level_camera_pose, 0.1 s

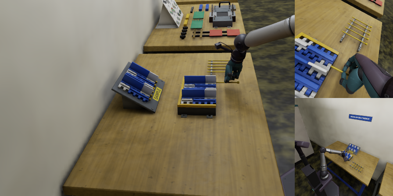R 328 728 1532, -30 91 -29, 14 34 93, 0, tips 17 37 106, 19 52 108, 7 44 64, -10 42 57, -22 41 52. Base. Camera 766, -3 45 89, 100 8 0
R582682633470591471514534593000t500500500i500500500m500500500r500500500l500500500 B500500500

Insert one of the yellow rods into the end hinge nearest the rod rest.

R574682634470591471514534593000t502511494i503488491
